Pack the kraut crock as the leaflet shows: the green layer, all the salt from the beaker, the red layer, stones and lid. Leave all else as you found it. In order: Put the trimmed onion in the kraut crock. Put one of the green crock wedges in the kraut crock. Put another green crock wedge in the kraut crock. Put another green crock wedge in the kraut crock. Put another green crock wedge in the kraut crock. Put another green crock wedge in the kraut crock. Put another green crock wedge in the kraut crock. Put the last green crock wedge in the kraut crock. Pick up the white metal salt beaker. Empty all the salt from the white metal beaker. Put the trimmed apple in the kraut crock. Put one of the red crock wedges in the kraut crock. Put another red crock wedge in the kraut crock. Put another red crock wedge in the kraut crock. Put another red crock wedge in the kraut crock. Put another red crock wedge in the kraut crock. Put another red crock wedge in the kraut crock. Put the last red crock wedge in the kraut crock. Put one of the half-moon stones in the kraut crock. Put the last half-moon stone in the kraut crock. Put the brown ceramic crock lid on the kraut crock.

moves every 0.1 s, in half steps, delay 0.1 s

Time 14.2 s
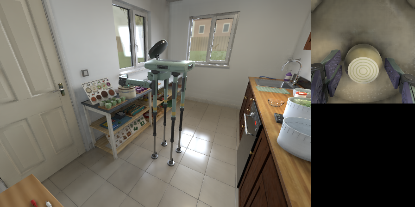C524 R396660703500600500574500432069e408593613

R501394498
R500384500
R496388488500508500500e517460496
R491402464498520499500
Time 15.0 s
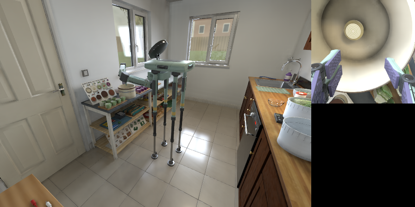C524 R392625686499600501544501410069e417586599

R471512382498586499500e556508417
R475524386498584499500e556510426
R478546402498580495500e548512442
R481572425496580490500e530514465
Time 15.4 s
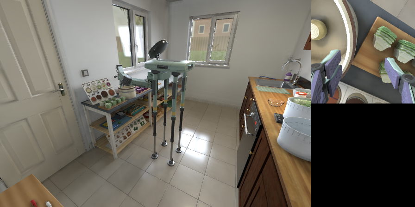C524 R386629661501600500483501402069e429590583

R489576454494566489500e511510485
R494564474495550491500e500514494
R497538486497530497500
R500516496498512499500
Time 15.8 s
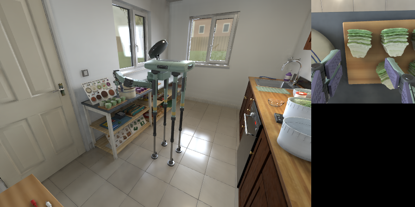C524 R383644652507600496442501418069e430593580

R500502500
hold
hold
R516518498500498500500
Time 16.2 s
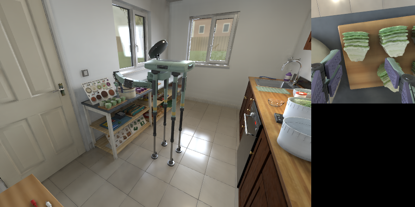C524 R383645652507600495440500420069e429593580

R531538498500494500500
R533552498500494500500
R526556500500496500500
R515554500
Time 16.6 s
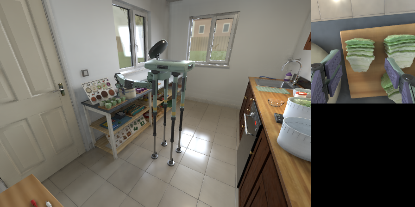C524 R389653651507600495443500418069e432597577

R506546500
R500526500
hold
hold
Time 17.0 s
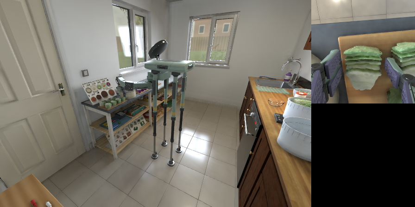C524 R390661651507600495443500418069e431600576

hold
R500498500500500500471
hold
R500500500
hold
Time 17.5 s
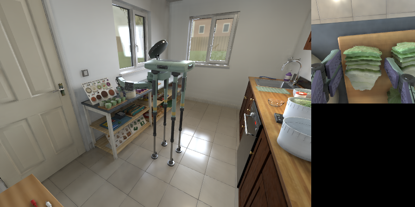C524 R390661651507600495443500418061e431600576

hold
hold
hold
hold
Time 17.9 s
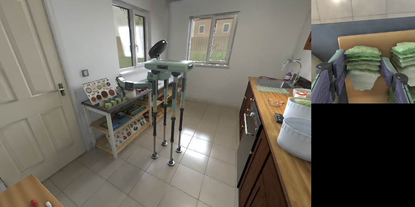C524 R390661651507600495443500418053e431600576

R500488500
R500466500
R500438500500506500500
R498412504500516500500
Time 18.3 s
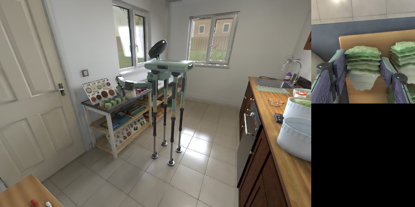C524 R390656651507600495443500418052e432596577

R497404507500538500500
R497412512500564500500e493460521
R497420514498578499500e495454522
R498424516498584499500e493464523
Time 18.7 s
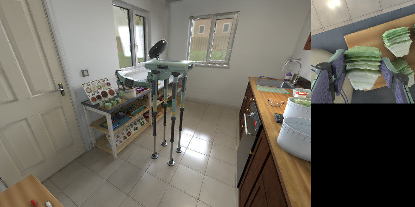C524 R390637653505600493418500443054e431587581

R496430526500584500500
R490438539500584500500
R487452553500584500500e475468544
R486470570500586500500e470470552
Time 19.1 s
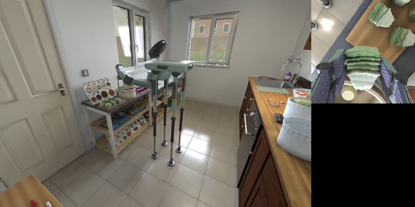C524 R388622660500600491400500503052e427582588

R486488576500584500500
R484498580500586500500
R483502579502584501500
R484502580502582501500
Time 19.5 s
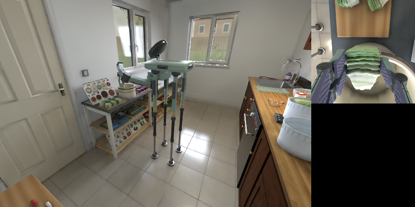C524 R385620676495600492421501561052e417584601

R484502582502586501500e473494556
R484502580500586500500e479488556
R485500578501584503500e475504557
R486502576502580501500
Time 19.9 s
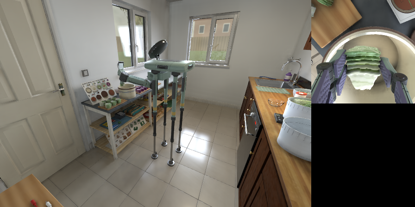C524 R382620694492600497473501596052e411584614

R489500565502568501500
R492500546502550501500
R495500528502530501500
hold
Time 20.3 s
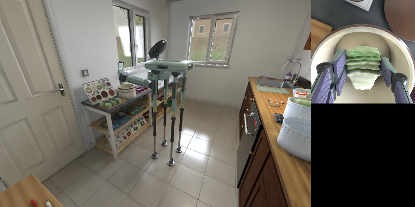C524 R379620706492600501517500598052e407587623

hold
R501498498500500500500
hold
hold
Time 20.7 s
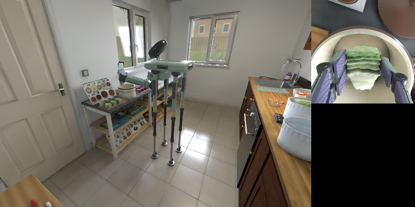C524 R379620707492600502520500598052e407587623

R497520501
R495546502
R491580501
R488600502
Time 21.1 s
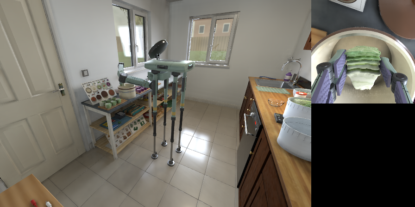C524 R378630707491600502520500598052e406591622

R490612503
R493606501
R496588498
R498566499
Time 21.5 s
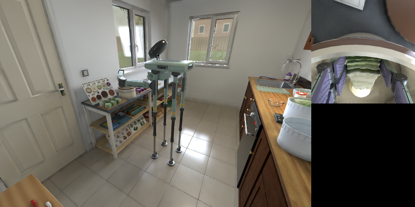C524 R376652707492600502520500598052e404603620

R500548500
R500536500
R501520498
R500506500
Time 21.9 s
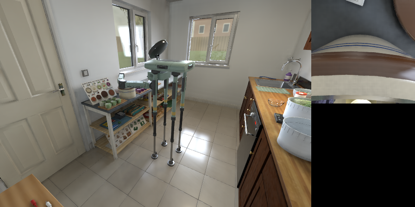C524 R376660707492600502520500598052e404606619

hold
hold
R500502500499500502510
R500502500499500502507
hold
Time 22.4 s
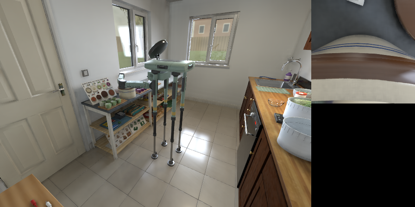C524 R376661707491600501520501598056e404606619

hold
R500488500
R502468501
R503440499
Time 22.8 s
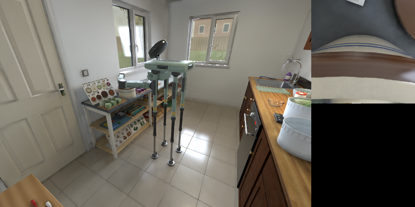C524 R376659707491600501520501598059e404605619

R507412499
R510394497
R510384496
R504396474
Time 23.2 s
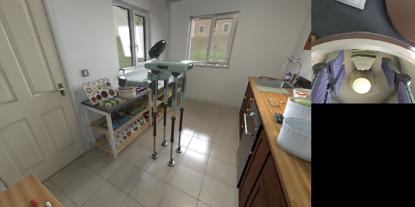C524 R378639707491600501520501598059e406594620

R494426435e529458451
R485462401e539468421
R479488383501498498500e545486406
R476502380e541510411
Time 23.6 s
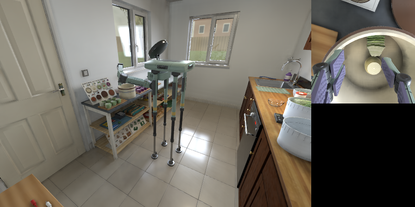C524 R376625691491600502520500598059e413587606

R475506377e544518414
R477516382497498497500e544516425
R478534385497498492500e548500435
R481556395495498485500e538508449
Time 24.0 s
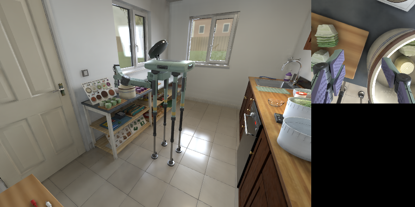C524 R371628666493600501519500598059e423590589

R483570404496498479500
R486570425496498479500
R490554446495500485500e505518489
R495528470497500492500e507498494
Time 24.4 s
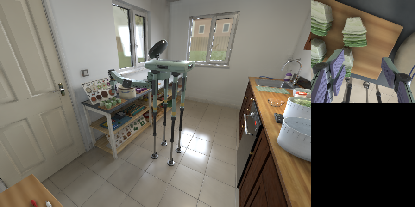C524 R368642647507600499518500598059e426595583

R498510488e503494499
hold
hold
hold
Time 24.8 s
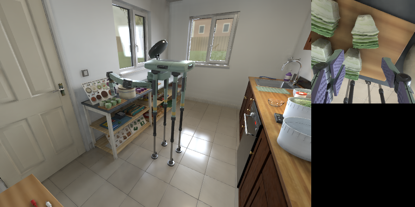C524 R367644645509600498518500598059e426595583

R487518505500500500509
R473538508500498500500
R470554509
R478558506
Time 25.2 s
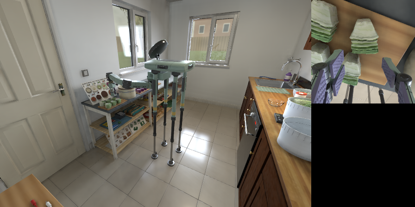C524 R364649646509600498517500599066e423598585

R488554504
R496544500
R500526500
hold
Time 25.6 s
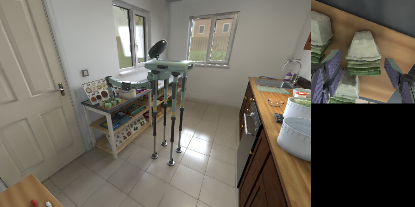C524 R361660646509600498517500599068e422603586

R500500500
hold
R500500500500500500472
hold
hold
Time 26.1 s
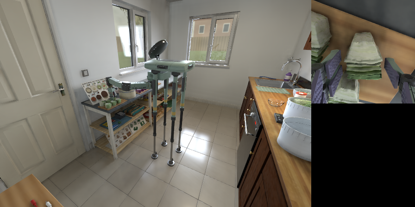C524 R361661646509600498517500599066e422603586

hold
hold
hold
hold
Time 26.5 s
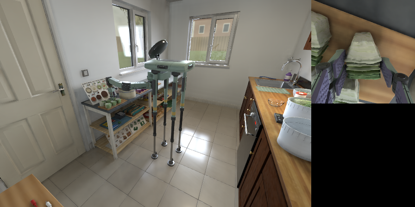C524 R361660646509600498517500599053e422603586

hold
R500496500
R500478500
R499450502500498500500
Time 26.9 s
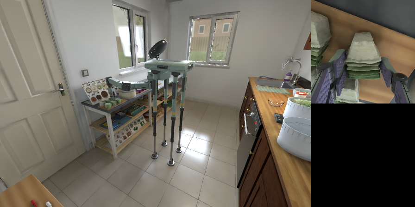C524 R362660646509600498517500599052e422602586

R504418510500488500500
R511398522500474500500
R516396541500450500500
R521400559500428500500
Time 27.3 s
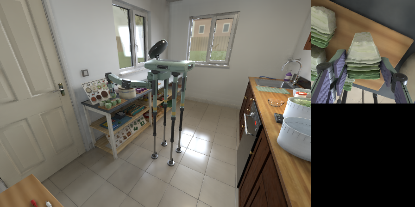C524 R363642650509600500502500600052e422592589

R527406572500418500500
R531414578500418500500e504432538
R535434592500416500500
R539464605500416500500e487470542
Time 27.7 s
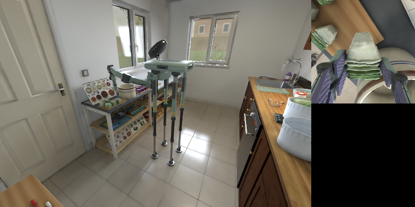C524 R369622665507600504445501584052e422578597

R542486614502414501500e471502544
R543498615503414499500e463516548
R544502613503416499500e466508555
R543502615502416501500e466506566
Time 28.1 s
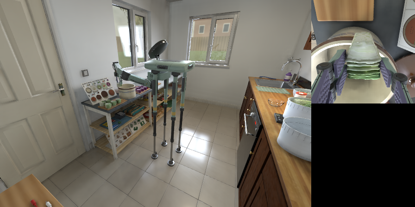C524 R378620690503600508406500535052e416578608

R541502610500420500500e470504572
R538502602500424500500e473502576
R530500579502440501500e484496560
R522500557502458501500e486502544
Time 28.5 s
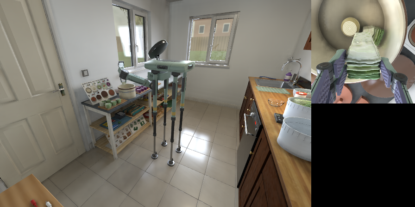C524 R387620713498600508402500479052e410578624

R511500526502478501500e491506522
hold
R500500500
hold
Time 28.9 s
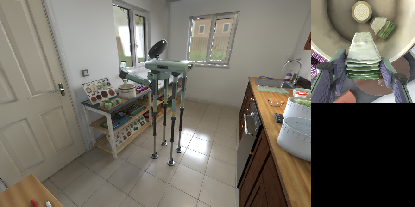C524 R389620718496600508406500465052e409579626

R500502500
R499520502
R498546504
R496578509
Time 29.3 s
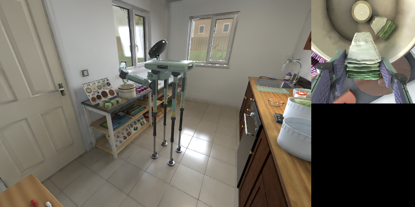C524 R389623718496600508406500466052e408581626

R495600511
R496608509501500498500
R497604507
R498586504500500500500
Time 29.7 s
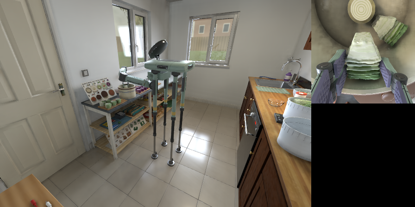C524 R388645720497600508406500466052e405591626

R499568502
R500550500
R501538498
R501520498
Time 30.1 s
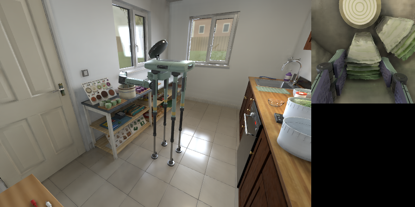C524 R388659721497600508406500466052e403597626

R500506500
hold
hold
R500502500500500500510
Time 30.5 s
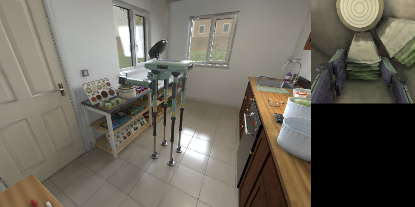C524 R388660720497600508406500466052e403597626

R500502500500500500507
hold
hold
R500486500
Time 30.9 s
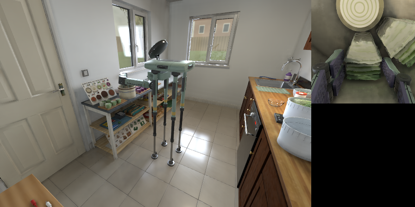C524 R388661720497600508406500466059e403597626

R500464500
R501434498
R503408493
R503386488
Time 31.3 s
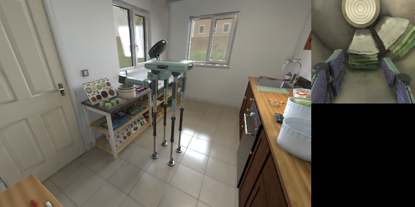C524 R388647720497600508406500466059e405591626

R504380484
R499394461500494500500
R490434420498482499500
R480470386498474499500
